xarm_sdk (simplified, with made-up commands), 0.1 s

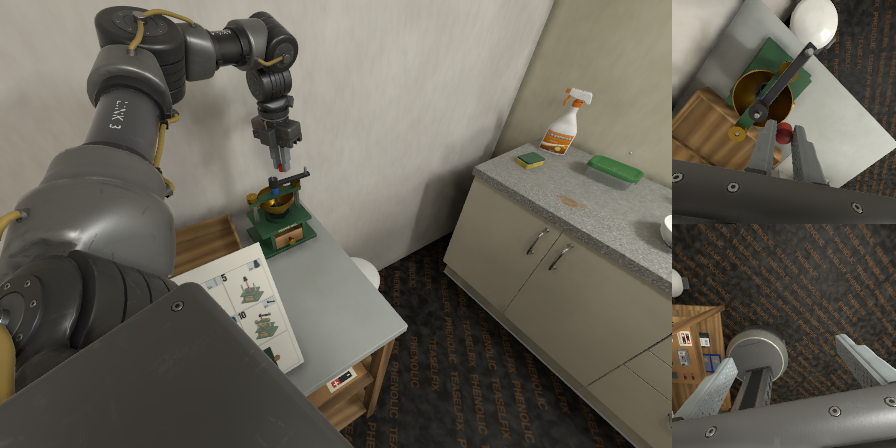R 516 -367 1166, 0 0 -100, 0 -100 0, 110. L 515 606 1090, 0 -1 -100, 23 -97 1, 18. Base. Head 42 44. Camera 111 55 1526, 53 48 -70, 67 -74 0
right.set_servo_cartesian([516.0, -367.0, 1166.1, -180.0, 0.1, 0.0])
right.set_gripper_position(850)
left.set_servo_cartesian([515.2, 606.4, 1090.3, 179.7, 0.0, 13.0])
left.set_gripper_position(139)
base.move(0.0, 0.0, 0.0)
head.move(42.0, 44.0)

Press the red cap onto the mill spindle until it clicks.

right.set_servo_cartesian([516.0, -366.8, 1166.2, -180.0, 0.0, 0.0])
left.set_servo_cartesian([507.3, 628.8, 1081.7, 179.7, 0.1, 26.1])
left.set_gripper_position(0)
